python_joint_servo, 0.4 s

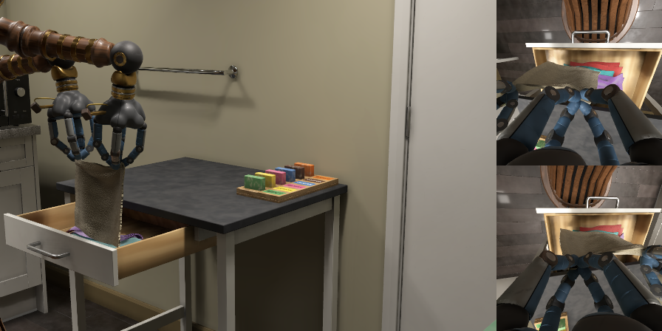R joints -85 63 135 134 -34 -92 -109, 346 -149 985, 0 21 -98, 71 69 14, 3, tips 0 -13 176, 8 -2 173, -1 9 173, -14 4 176. L joints 65 40 -127 129 34 -89 31, 345 17 984, 0 -21 -98, -71 69 -15, 5, tips 0 15 177, 9 1 174, -1 -10 173, -13 -3 176. Torso joints 603. Base. Camera -722 -1537 1327, 74 64 -20, 65 -76 0
right.servo_j([-1.487, 1.103, 2.358, 2.335, -0.597, -1.614, -1.903])
right.gripper.move(0.003)
right.move_thumb(0.000, -0.013, 0.176)
right.move_index(0.008, -0.002, 0.173)
right.move_middle(-0.001, 0.009, 0.173)
right.move_ring(-0.014, 0.004, 0.176)
left.servo_j([1.139, 0.693, -2.222, 2.251, 0.596, -1.550, 0.548])
left.gripper.move(0.005)
left.move_thumb(0.000, 0.015, 0.177)
left.move_index(0.009, 0.001, 0.174)
left.move_middle(-0.001, -0.010, 0.173)
left.move_ring(-0.013, -0.003, 0.176)
torso.move(0.603)
base.move(0.000, 0.000, 0.000)

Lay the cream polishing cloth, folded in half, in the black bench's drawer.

right.servo_j([-1.494, 1.100, 2.376, 2.333, -0.582, -1.606, -1.907])
right.gripper.move(0.000)
right.move_thumb(0.000, -0.003, 0.170)
right.move_index(-0.002, 0.000, 0.167)
right.move_middle(0.000, -0.001, 0.167)
right.move_ring(0.002, 0.000, 0.166)
left.servo_j([1.145, 0.695, -2.244, 2.253, 0.585, -1.540, 0.557])
left.gripper.move(0.000)
left.move_thumb(0.000, 0.005, 0.171)
left.move_index(-0.001, 0.000, 0.167)
left.move_middle(0.000, 0.001, 0.167)
left.move_ring(0.002, 0.000, 0.166)
